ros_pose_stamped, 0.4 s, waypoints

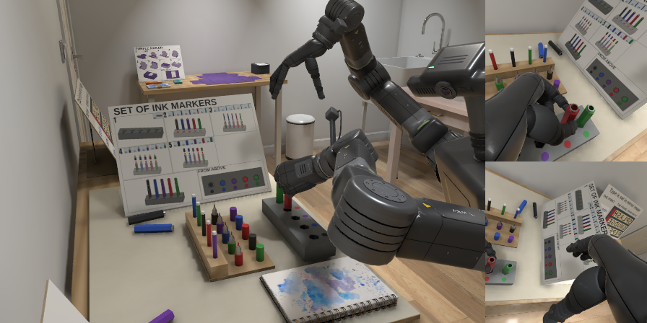R 499 -225 315, 0 0 -100, 100 0 0, 96, tips 15 -12 123, 21 106 124, 4 106 125, -13 107 122, -28 104 102. L 516 -101 126, 15 -72 -67, -97 -25 5, 6, tips 15 -32 124, 16 -61 125, 7 -45 63, -11 -43 56, -22 -42 51. Base. Camera 509 855 536, 11 -93 -35, -99 -12 -2
right_pose: {position: {x: 0.4987, y: -0.2252, z: 0.3150}, orientation: {x: -0.707, y: -0.707, z: 0.000, w: 0.000}}
right_gripper: {position: 0.0960}
right_thumb: {thumb_x: 0.0150, thumb_y: -0.0120, thumb_z: 0.1231}
right_index: {index_x: 0.0211, index_y: 0.1056, index_z: 0.1242}
right_middle: {middle_x: 0.0040, middle_y: 0.1063, middle_z: 0.1253}
right_ring: {ring_x: -0.0125, ring_y: 0.1067, ring_z: 0.1216}
right_little: {little_x: -0.0281, little_y: 0.1044, little_z: 0.1022}
left_pose: {position: {x: 0.5159, y: -0.1010, z: 0.1260}, orientation: {x: 0.730, y: -0.551, z: 0.304, w: 0.266}}
left_gripper: {position: 0.0061}
left_thumb: {thumb_x: 0.0146, thumb_y: -0.0319, thumb_z: 0.1242}
left_index: {index_x: 0.0160, index_y: -0.0614, index_z: 0.1254}
left_middle: {middle_x: 0.0066, middle_y: -0.0447, middle_z: 0.0630}
left_ring: {ring_x: -0.0105, ring_y: -0.0429, ring_z: 0.0556}
left_little: {little_x: -0.0220, little_y: -0.0416, little_z: 0.0510}
base: {forward: 0.0000, left: 0.0000, turn_left: 0.000}

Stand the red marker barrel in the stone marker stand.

right_pose: {position: {x: 0.4988, y: -0.2247, z: 0.3150}, orientation: {x: -0.707, y: -0.707, z: 0.001, w: 0.000}}
left_pose: {position: {x: 0.5154, y: -0.1008, z: 0.1182}, orientation: {x: 0.734, y: -0.549, z: 0.301, w: 0.265}}
left_gripper: {position: 0.0000}
left_thumb: {thumb_x: 0.0166, thumb_y: -0.0419, thumb_z: 0.1212}
left_index: {index_x: 0.0164, index_y: -0.0520, index_z: 0.1226}
left_middle: {middle_x: 0.0066, middle_y: -0.0448, middle_z: 0.0631}
left_ring: {ring_x: -0.0108, ring_y: -0.0432, ring_z: 0.0552}
left_little: {little_x: -0.0213, little_y: -0.0409, little_z: 0.0514}
base: {forward: 0.0002, left: 0.0002, turn_left: 0.000}
